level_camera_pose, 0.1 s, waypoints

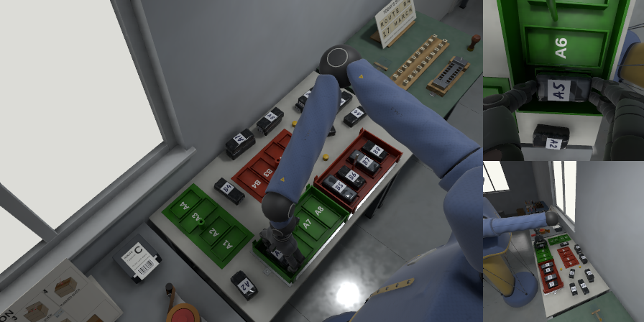R 58 1356 478, 0 100 0, 72 0 -69, 95, tips 0 -60 177, 15 58 178, -15 58 178. Base. Camera 1402, -5 84 54, 100 6 0
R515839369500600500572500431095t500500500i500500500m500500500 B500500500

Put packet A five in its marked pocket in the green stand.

R515840369500600500573500431081t500511500i500493500m500490500 B500501500
